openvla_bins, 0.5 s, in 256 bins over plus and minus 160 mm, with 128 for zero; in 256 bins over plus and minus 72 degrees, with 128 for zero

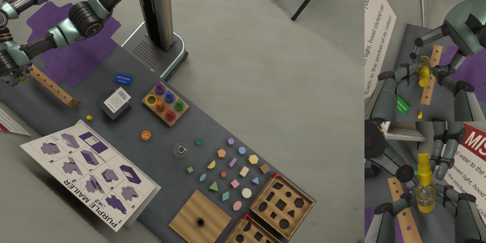R -706 -199 1128, 18 90 39, -87 33 -36, 31, tips 0 -23 144, 12 25 146, -12 24 147. L -689 -199 1082, -38 -1 93, 47 -86 18, 26, tips 0 22 146, 12 -21 147, -12 -21 147. Base. Camera 1303, 0 -17 -99

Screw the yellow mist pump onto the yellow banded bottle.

128 128 128 128 128 128 32 128 128 128 128 128 128 128 128 128 127 129 128 131 128 119 28 128 126 127 128 134 127 128 126 127 128 128 128
